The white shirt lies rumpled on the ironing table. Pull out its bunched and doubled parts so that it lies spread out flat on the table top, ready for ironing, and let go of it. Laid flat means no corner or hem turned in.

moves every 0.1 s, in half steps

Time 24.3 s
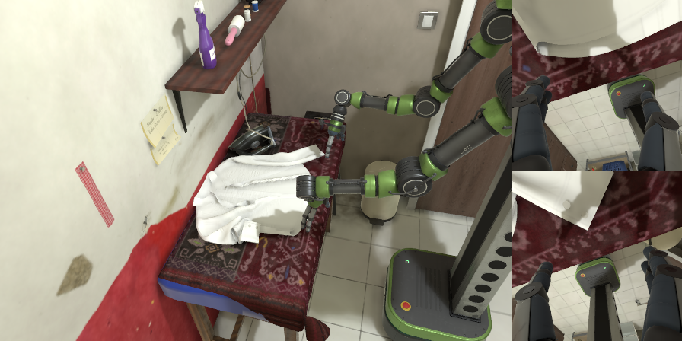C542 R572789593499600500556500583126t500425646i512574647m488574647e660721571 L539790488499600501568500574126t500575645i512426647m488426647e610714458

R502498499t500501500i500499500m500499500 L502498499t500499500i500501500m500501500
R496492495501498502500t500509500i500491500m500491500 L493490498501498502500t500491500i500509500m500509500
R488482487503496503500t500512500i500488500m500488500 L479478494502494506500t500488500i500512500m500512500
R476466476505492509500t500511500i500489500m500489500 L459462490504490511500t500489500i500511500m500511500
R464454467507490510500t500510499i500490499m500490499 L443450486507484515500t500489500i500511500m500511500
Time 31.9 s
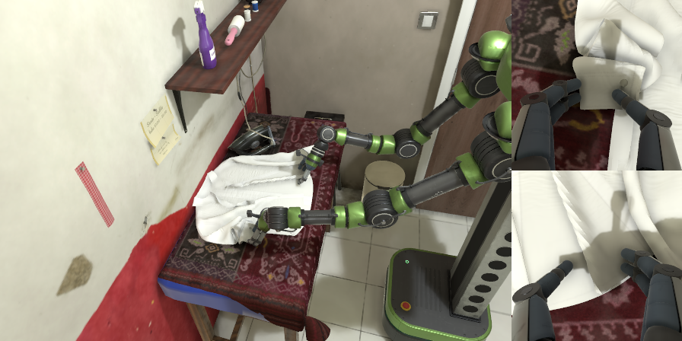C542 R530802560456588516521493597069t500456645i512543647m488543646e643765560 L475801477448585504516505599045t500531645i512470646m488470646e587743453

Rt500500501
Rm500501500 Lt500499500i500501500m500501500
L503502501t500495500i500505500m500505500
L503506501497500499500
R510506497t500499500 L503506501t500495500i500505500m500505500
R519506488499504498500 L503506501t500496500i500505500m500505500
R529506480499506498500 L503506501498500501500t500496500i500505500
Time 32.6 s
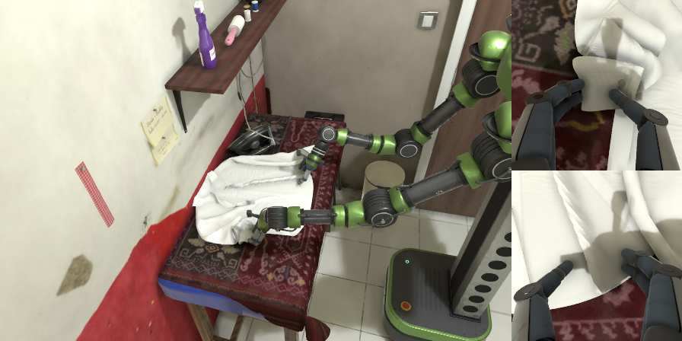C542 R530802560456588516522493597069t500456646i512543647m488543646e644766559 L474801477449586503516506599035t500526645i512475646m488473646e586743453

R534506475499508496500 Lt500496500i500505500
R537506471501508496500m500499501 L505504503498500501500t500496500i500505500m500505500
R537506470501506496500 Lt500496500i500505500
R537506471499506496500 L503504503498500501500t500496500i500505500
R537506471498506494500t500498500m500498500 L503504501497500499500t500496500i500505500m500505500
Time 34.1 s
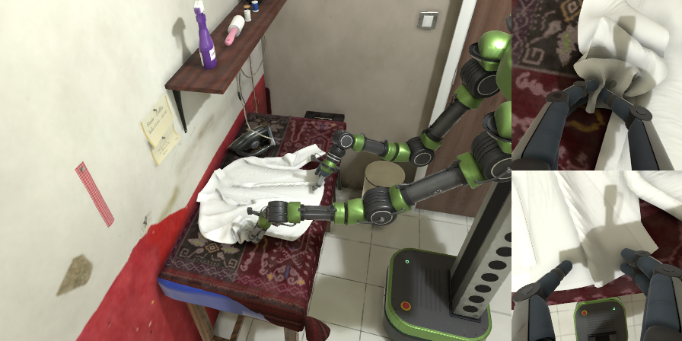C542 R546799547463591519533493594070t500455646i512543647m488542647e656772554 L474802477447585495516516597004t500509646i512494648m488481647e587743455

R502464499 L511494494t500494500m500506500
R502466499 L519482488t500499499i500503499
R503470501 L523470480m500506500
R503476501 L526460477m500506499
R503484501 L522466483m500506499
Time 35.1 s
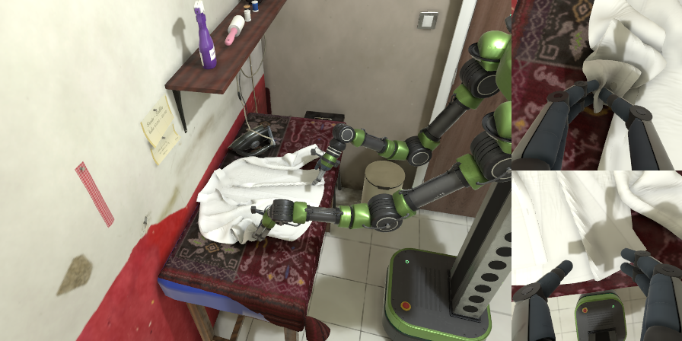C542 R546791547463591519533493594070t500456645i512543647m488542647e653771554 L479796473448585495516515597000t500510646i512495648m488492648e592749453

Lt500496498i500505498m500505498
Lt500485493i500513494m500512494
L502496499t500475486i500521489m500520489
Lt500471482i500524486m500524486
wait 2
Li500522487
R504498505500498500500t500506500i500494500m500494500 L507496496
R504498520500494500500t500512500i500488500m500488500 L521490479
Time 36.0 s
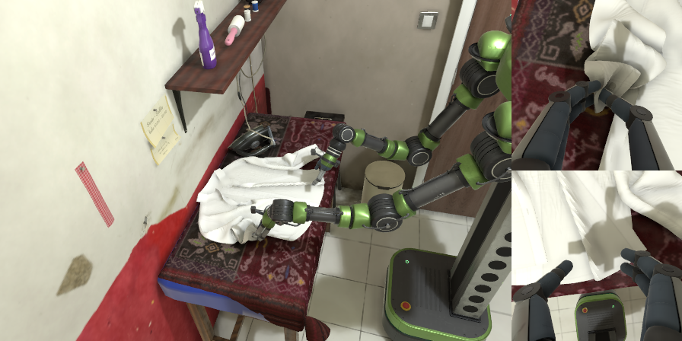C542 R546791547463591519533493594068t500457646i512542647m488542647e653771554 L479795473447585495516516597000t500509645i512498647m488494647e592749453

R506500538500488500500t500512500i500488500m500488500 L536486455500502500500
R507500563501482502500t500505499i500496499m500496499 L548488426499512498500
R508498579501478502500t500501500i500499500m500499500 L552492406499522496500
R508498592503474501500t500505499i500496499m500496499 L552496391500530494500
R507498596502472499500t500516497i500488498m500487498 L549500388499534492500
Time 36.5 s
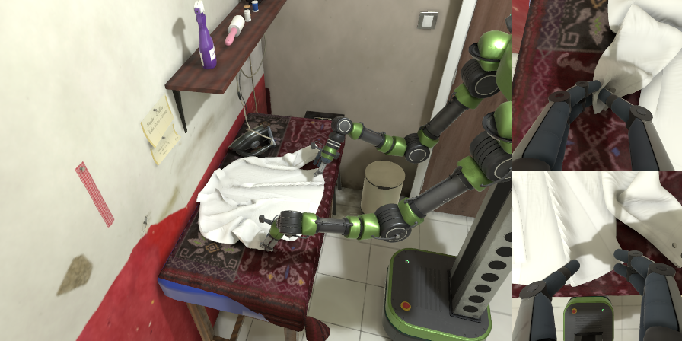C542 R547791560460590515520493598047t500467645i512532646m488532646e653771559 L487794458448586500526516595000t500509645i512498647m488494647e597755445

R508500598502472499500t500501500i500499500m500499500 L548502386499536492500
R510500598502472499500t500497501i500502501m500502501 L545504391499536492500
R510498598503472501500 L543506398499530492500m500523487
R510498599501470502500 L539508410500522494500
R510500599501470502500 L534510422
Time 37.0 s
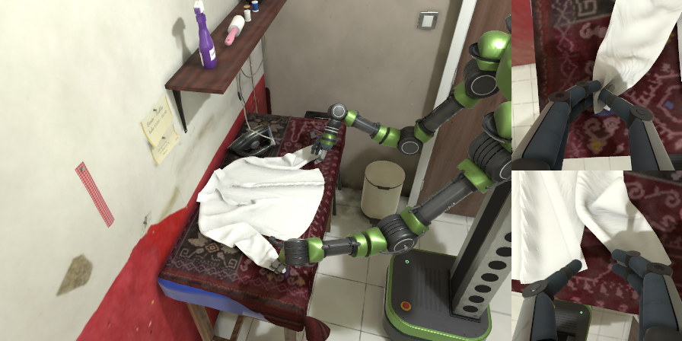C542 R549791581457590507499492600043t500469645i512530647m488530647e650768569 L497795435455588512549513586000t500508645i512498647m488494647e597753433

R510500598503472501500 L530512430499506498500
R509500596503476503500 L528516435
R509498589504480505500 L526516437
R509498575502486508500 L526518442
R507498555502492508500 L524514448
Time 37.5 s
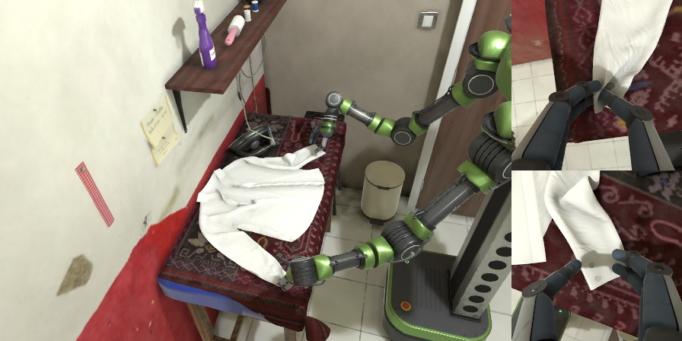C542 R550791601454589500481490598043t500469645i512530647m488530647e647764579 L502799420456589513551513585000t500508645i512498647m488494647e600754426

R505498530 L517508467
hold
R503500503
hold
hold
R503512501499498498500 L503502501497500503500t500474485i500520488m500521488
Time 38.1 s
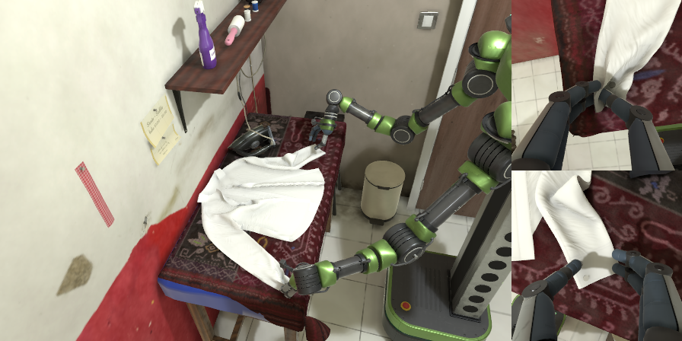C542 R550791604452588500480489597043t500469645i512530647m488530647e647763581 L504800416456589513551513585000t500508645i512498647m488494647e601754425

R503526501499496496500 L503506501495500504500t500488493i500506495m500507494
R502538499501494496500 Lt500512500i500483500m500485499
R502544499500494494500 Lt500520501i500477500m500476500
R500544500 L503500501t500529501i500469500m500474500
R503538503499496496500 Lt500519501i500479500m500482500
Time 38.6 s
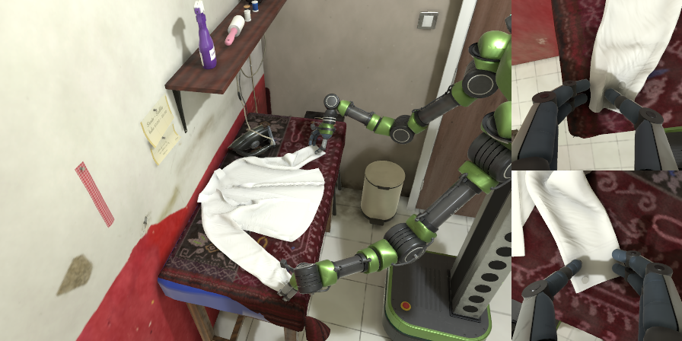C542 R550799604455589499476490597043t500469645i512530647m488530647e646762581 L504801416455588511551516584031t500524645i512478646m488475647e601755425

R511526515499500498500 Lt500513500i500489500m500492500
R520512529499506498500 Lt500508500
R530508543499512498500 Lt500507500
R533508550501514497500
R535508552501516497500 Lt500504501
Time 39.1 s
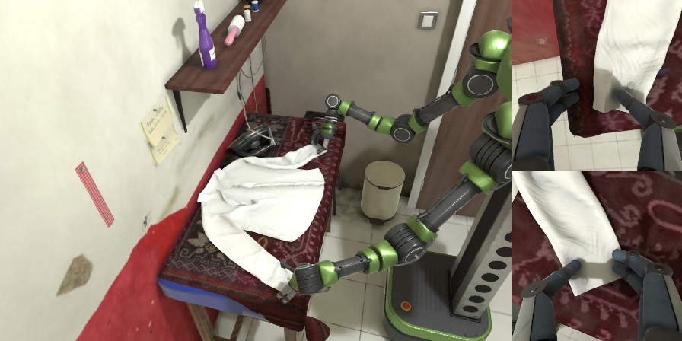C542 R554801610456590500480491598044t500469645i512530647m488530647e648763583 L504801416454588511551515585052t500536645i512467646m488467647e601755425

R536508554501516497500
R535508552501516497500
R535508552501516497500 Lt500502501
R535508550501514497500 L501502502502500499500
R532508547501514497500t500501501m500501500 L501502502503500497500t500501501
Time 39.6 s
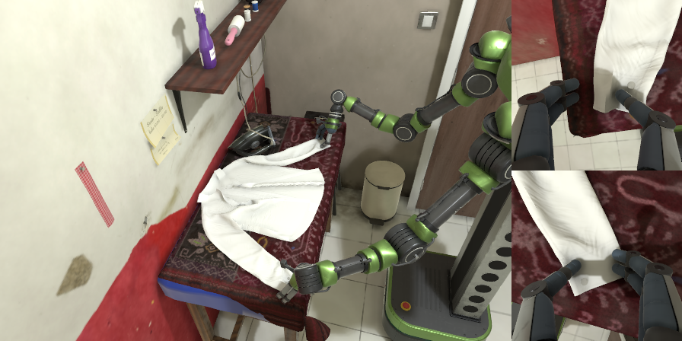C542 R560802620457590504491491599044t500468645i512530647m488530647e652764586 L504801416455588512551515585052t500536645i512467646m488467647e601755425

R523508533
L501502502503500497500t500501501
Rt500502500 Lt500500501
L503502501504500499500
hold
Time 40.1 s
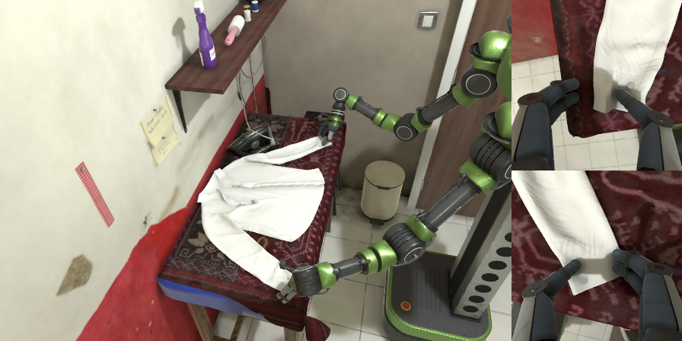C542 R563801624457590506495492600044t500468646i512530647m488530647e653764587 L504801416457589514552511585052t500535646i512467646m488467647e600753424

Rt500502500
Lt500500499
Rt500502500
Lt500500499
R503504503 L503496501498498501500t500499500
R506482505503502501500 L503474501499496503500
R503456501503504503500 L502448506498492507500
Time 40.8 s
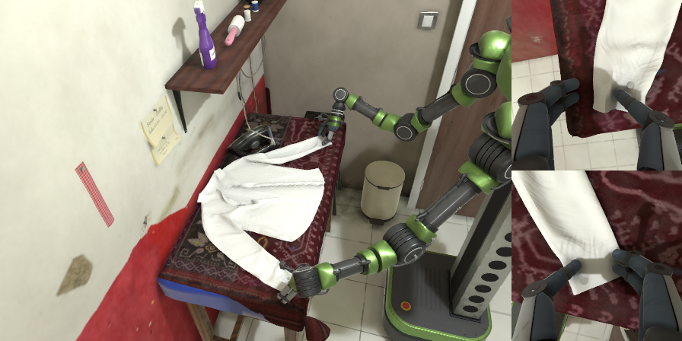C542 R563801624458590506495491600043t500470645i512530647m488530647e653764587 L504801416456589514551511585051t500535645i512467646m488467647e600753424

R495426491504508507500 L504424520499488511500
R486412475502510508500t500499500 L511416541502484514500
R462430447501504504500 L515436573502488508500
R439458421499498498500 L518464603502494499500
R421484401501498497500 L518488624502500493500
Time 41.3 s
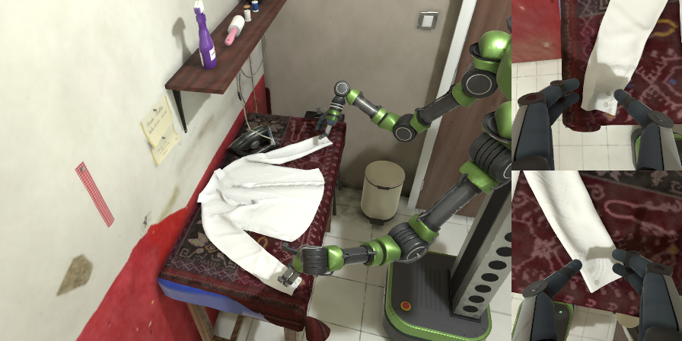C542 R557787617455589509499490599043t500469646i512530647m488530647e650764585 L506787426450586511543514589050t500534646i512467646m488467647e605760430

R416494394502502499500 L519498632501502489500
R418498392501504504500 L519498632501500491500
R420496393502506506500 L521498632499498492500
R420498393502506506500 L523498631501496496500
R420498393502506506500 L523498633501494497500
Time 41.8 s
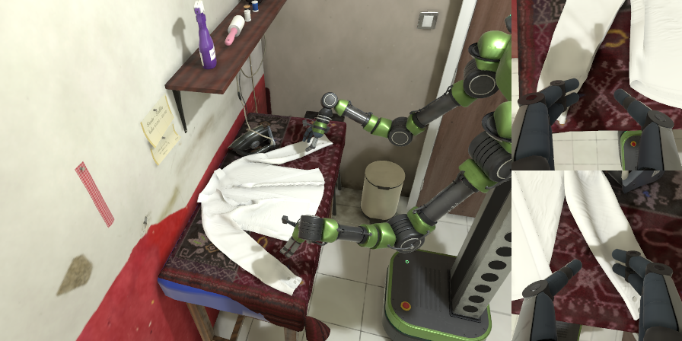C542 R539786594455589512502488599044t500469646i512530647m488530647e641761575 L509787455456589510543511590050t500534646i512467646m488467647e608764442

R418500394501506504500 L521500634502492499500
R418498394502506506500 L521500634502492499500
R418498394502506506500 L521500632502492499500
R420498393502506506500 L521498632500492500500
R420498393502506506500 L523498631500490500500
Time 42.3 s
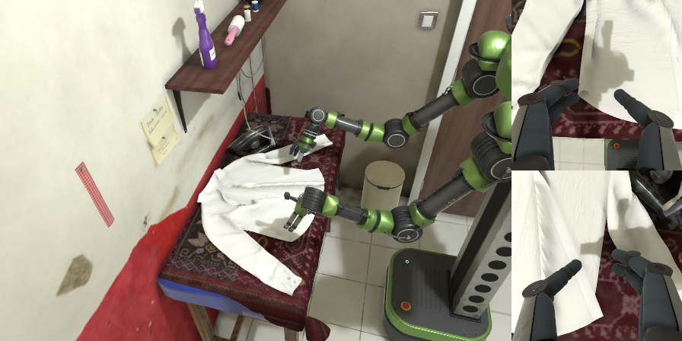C542 R520787571453587515507487599044t500469646i512530647m488530647e631755565 L513787484456589508537510592050t500534646i512467646m488467647e612767454

R420498393502506506500 L523498631502490499500
R421498395502506506500 L523498631502492499500
R424502398502504506500 L519502628502492499500
R438518417501504504500 L518516610501494502500
R456536440501502504500 L514532586501494502500
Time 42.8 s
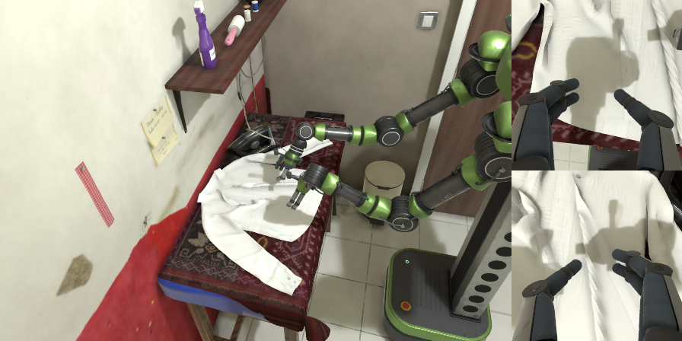C542 R503788549451585518512485598044t500469646i512530647m488530647e619742555 L517788511456590505531510595050t500534646i512467646m488467647e614766465

R478552469 L512546553
R494560487 L507556527
R501562497 L505560509502500499500
R504558499 L503556501
R503538501 L502538499
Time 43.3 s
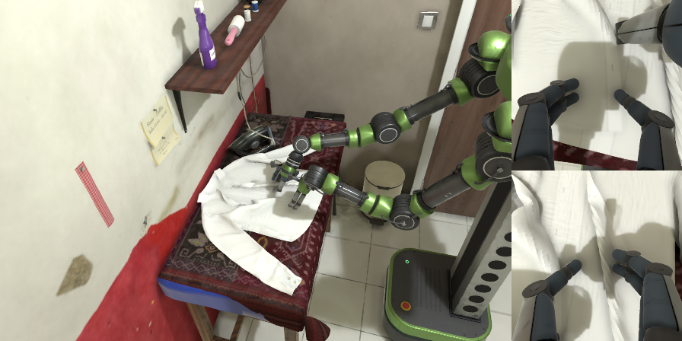C542 R499800545451585519512485598044t500469646i512530647m488530647e615736553 L519799518456590505529509595050t500534646i512467646m488467647e617767467

R503516501
L502504499
Rt500498501
Rt500497501
L502502499
R507508502 L513502494
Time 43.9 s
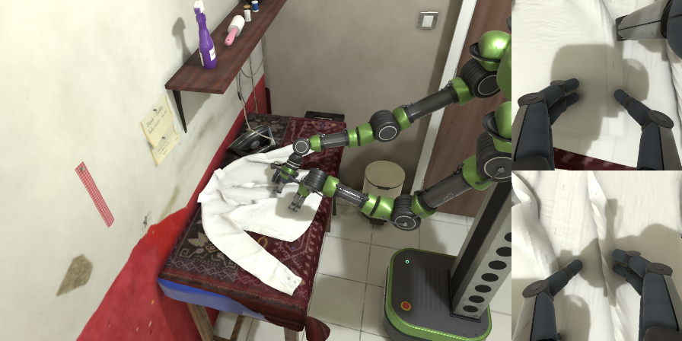C542 R499801545450584518512486598042t500471645i512530647m488530647e614734553 L519802518456589505529509595050t500534646i512467646m488467647e617768467

Rt500496501 L523502486499500498500
L534500481499500496500
L537500478
Rt500495501 L538500480497500497500
L538500480499500496500
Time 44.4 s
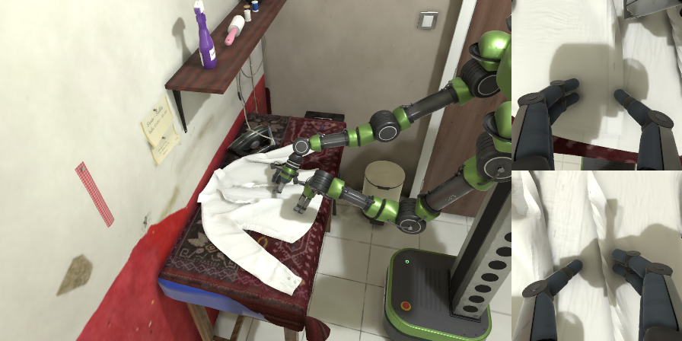C542 R499801545450584518512486598042t500470645i512530647m488530647e614734553 L525802515457590505529509595050t500534646i512467646m488467647e622771464

R507508502 L536500480498500494500
R507504502t500495502 L534498481
R507484502t500495502 L523480486
R507460502t500495502 L513456494
R516430505499498498500t500496501 L503426495
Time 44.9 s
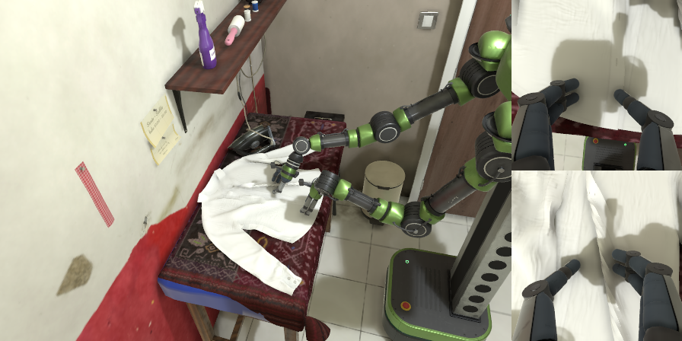C542 R499800545450585519512486598047t500466647i512530647m488530647e615736553 L530799511459591505529508595050t500534646i512467646m488467647e625773463

R531414513497496497500t500502499 L498414488
R565434532494490494500 L487424460
R592464546493484490500t500503499 L474446431
R612492557489478487500 L460470406
R617502559489476487500 L455484397
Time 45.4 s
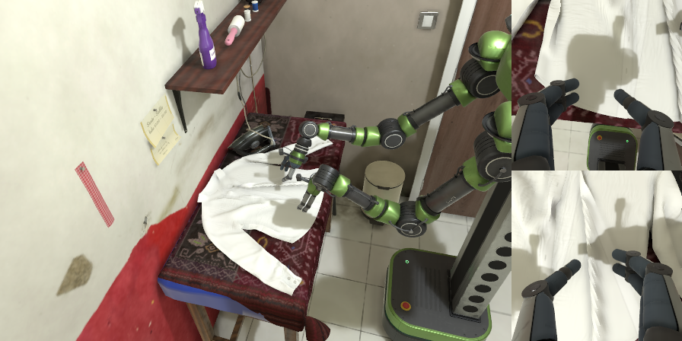C542 R513788551453588511503490599045t500468646i512530647m488530647e625749558 L526785501459591505529508595050t500534646i512467646m488467647e619770461

R618504561489476485500 L460492408
R619504559489476485500 L470494426
R619504559489476485500 L484498455
R617504559487478485500
R603504553489480487500
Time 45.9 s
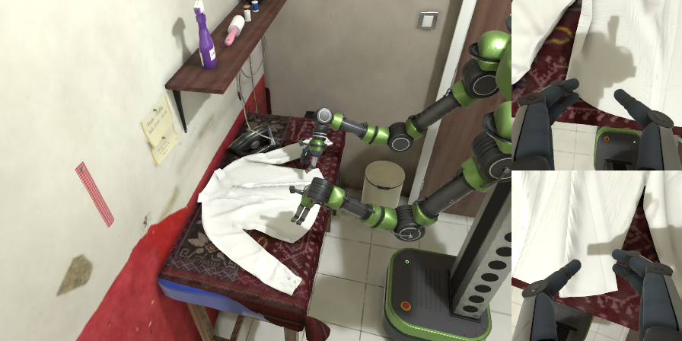C542 R538789563462592496485498599045t500468646i512530647m488530647e638761566 L520784487460591505530508595050t500534646i512467646m488467647e615768456

R583504543491484490500
R550502526496490493500 L503498501
R524502511
L502498499
hold
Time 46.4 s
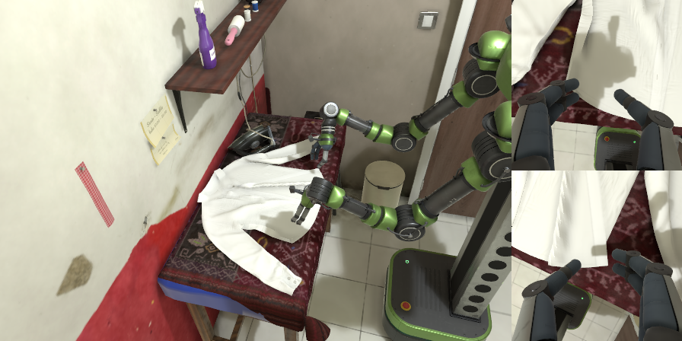C542 R549790569467594490478503598045t500468646i512530647m488530647e643764569 L520784487459591504529508595050t500534646i512467646m488467647e615768456

R502498499
hold
hold
R503514491
R505530482
R507546475
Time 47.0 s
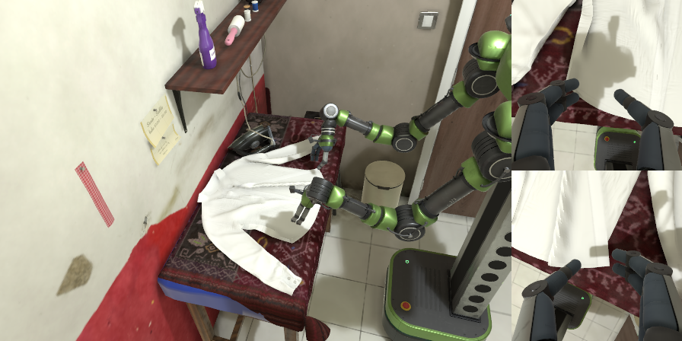C542 R549792568467594490478503598045t500468646i512530647m488530647e644764568 L520784487459591504529509595050t500534646i512467646m488467647e615768456

R507550477
R505550484
R503542495499500498500
R498528513500502494500
R493514532500504487500
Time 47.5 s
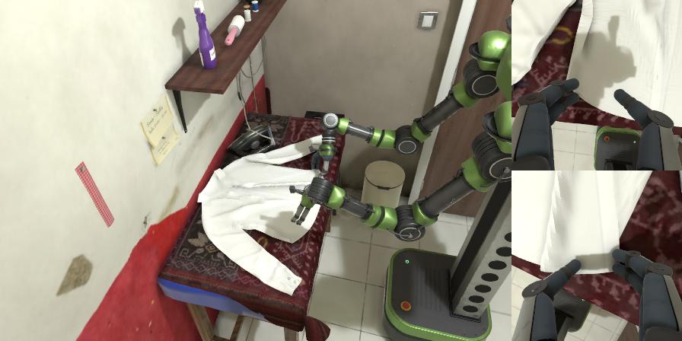C542 R549801565468594490478503598044t500468646i512530647m488529646e646766567 L520784487459591504529508595050t500534646i512467646m488467647e615768456

R490508547500504481500
R488506556501506477500
R487504559500506475500m500508503
R487504559501506477500m500509503
R490504556505504475500m500511504
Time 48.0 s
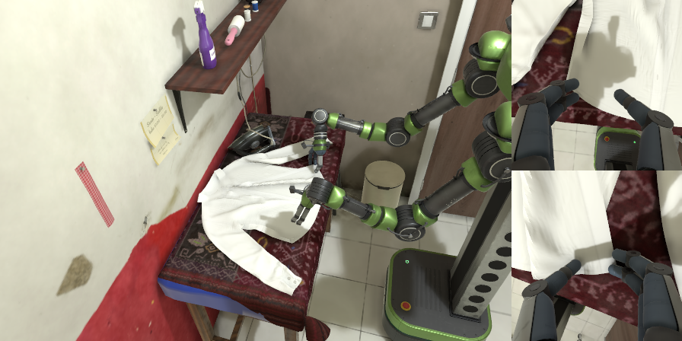C542 R546802576483598492483505598041t500468646i512530647m488524645e635757572 L520784487459591504529508595050t500534646i512467646m488467647e615768456

R491506551509504476500m500512503
R493506544514502479500m500513503
R494508535515502481500m500513503
R499506523511500488500m500513503
R502506512506500494500
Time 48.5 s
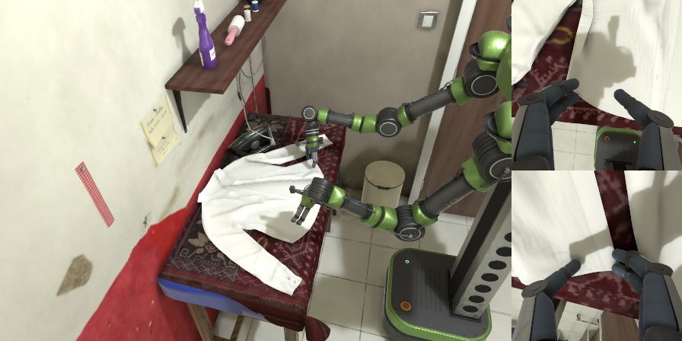C542 R544802584498600500485499599045t500468646i512530647m488530647e626746576 L520784487459591504529508595050t500534646i512467646m488467647e615768456

Rt500501500m500510502
hold
Rm500508501
hold
Rt500505500i500495500m500495500
Rm500494499
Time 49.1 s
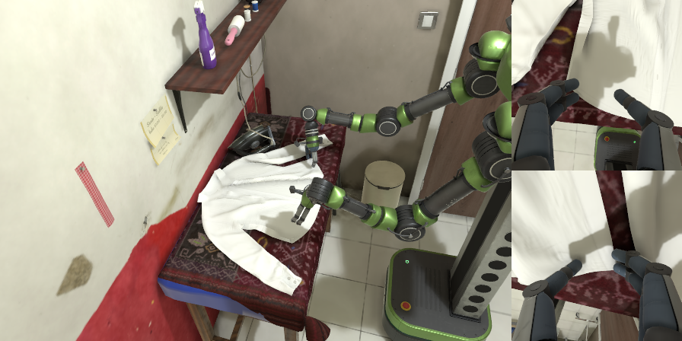C542 R544802585498600502485498599042t500471645i512528647m488531648e625746576 L520784487459591504529508595050t500534646i512467646m488467647e615768456

Rt500505500i500495500m500493499
Rt500505500i500495500m500493499
Ri500495500m500494500
Rt500499500i500495500m500495500
Rt500499500i500495500m500495500
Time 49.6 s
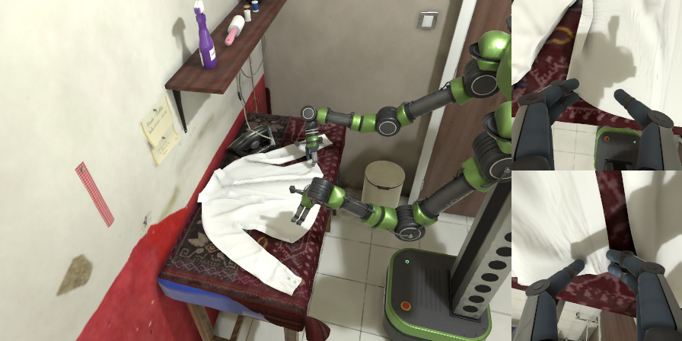C542 R545802585498600501485499599031t500473645i512521647m488523647e626746576 L520784487459591504529508595050t500534646i512467646m488467647e615768456

Ri500495500m500495500
Ri500495500m500495500
Ri500495500m500495500
Ri500495500m500495500
Ri500495500m500495500
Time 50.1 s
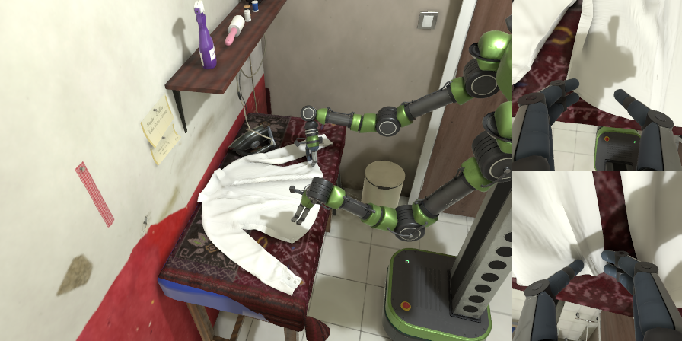C542 R544802585498600501485499599025t500473645i512514647m488516647e626746576 L520784487459591504529508595050t500534646i512467646m488467647e615768456

Rt500499500i500495500m500495500
Ri500495500m500495500
Ri500495500m500495500
Ri500495500m500495500
Ri500495500m500495500
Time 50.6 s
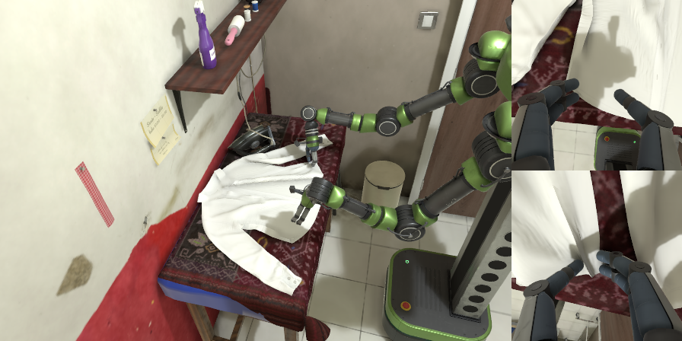C542 R544802585498600501485498599019t500472645i512508647m488509646e626746576 L520784487459591504529508595050t500534646i512467646m488467647e615768456

Rt500499501i500495500m500496500
Ri500495500m500496500
Ri500495500m500496500
Ri500496500m500496500
Rm500496500
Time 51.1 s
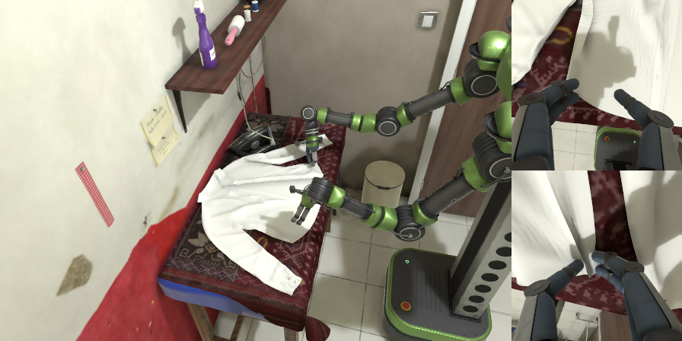C542 R544802585498600501485499599013t500472645i512501647m488504646e626746576 L520784487459591504529508595050t500534646i512467646m488467647e615768456

Rt500499500i500499500m500498500
Rt500503499i500498499m500499499
Rt500507499i500495498m500497498
Rt500509498i500494497m500495498
hold
Rt500506499
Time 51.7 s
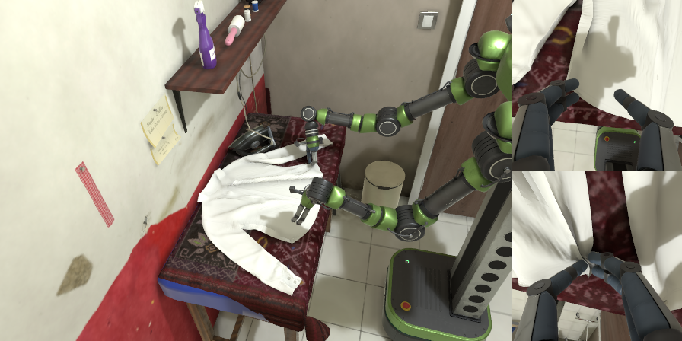C542 R545803585498600501485499599001t500479643i512496644m488499644e626746576 L520784487459591504529508595050t500534646i512467646m488467647e615768456

Ri500498499m500498499
hold
hold
Rt500503500m500498500
hold
hold
Rt500504499
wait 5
R503482495501506502500
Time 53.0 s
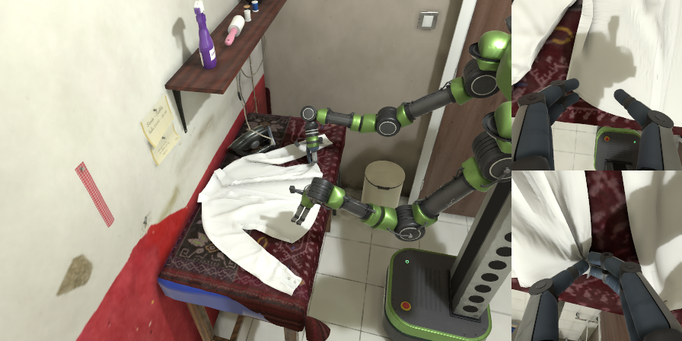C542 R545803585498600501485499599000t500481643i512496644m488496644e626746576 L520784487459591504529508595050t500534646i512467646m488467647e615768456

R503462489501512504500
R502444485501516508500m500498499
R503440484501518510500
R505456488501512510500
R504476492
